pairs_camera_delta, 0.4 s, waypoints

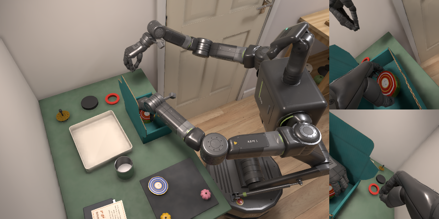R -160 -200 1226, -18 76 63, -88 16 -45, 0, tips 14 39 124, 21 48 125, 4 50 125, -12 51 122, -28 53 109. L -87 21 1237, -2 63 78, 53 67 -52, 77, tips 15 -4 125, 21 -96 126, 4 -95 125, -13 -91 122, -28 -93 108. Base. Camera 1817, 2 -62 -78

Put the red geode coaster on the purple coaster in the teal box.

R: rotation rx=+0.1 ry=+0.0 rz=+0.0 thumb thumb_x=+0 thumb_y=+4 thumb_z=-1 index index_x=+1 index_y=+2 index_z=+0 middle middle_x=+0 middle_y=-1 middle_z=+0 ring ring_x=+0 ring_y=+0 ring_z=+0 little little_x=+0 little_y=+1 little_z=+0 | L: position x=+1 y=+0 z=-1 grip=+5 thumb thumb_x=+0 thumb_y=+3 thumb_z=+0 index index_x=+0 index_y=-3 index_z=+0 middle middle_x=+0 middle_y=-4 middle_z=+0 ring ring_x=+0 ring_y=-3 ring_z=+0 little little_x=+0 little_y=-2 little_z=-1 | base forward=+0 left=+0 turn_left=+0.0
